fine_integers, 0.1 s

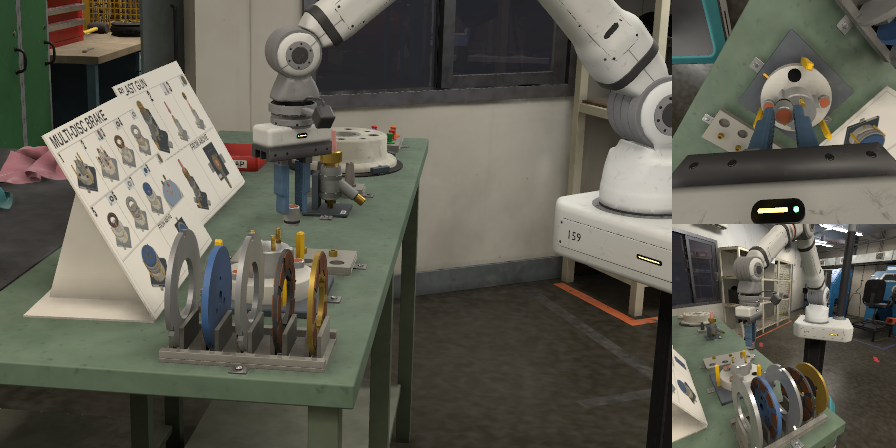R 625 -177 150, 0 -1 -100, 100 6 0, 22. Base. Camera 1468 1197 545, -54 -80 -25, -83 55 2
62548,-17721,15028,21482,22867,-138,2240,0,0,0

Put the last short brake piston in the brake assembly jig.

64342,-15624,12799,21472,22858,-49,0,15,-2,2
